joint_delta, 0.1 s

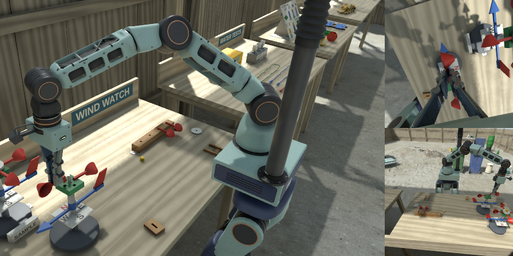R joints -35 51 35 65 -30 72 -20, 414 491 259, 3 -2 -100, 100 -2 3, 7. Torso joints 421. Base. Camera -249 1006 919, 39 -76 -52, -86 -50 9

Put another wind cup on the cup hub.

R501499500503500497501493 B500500500
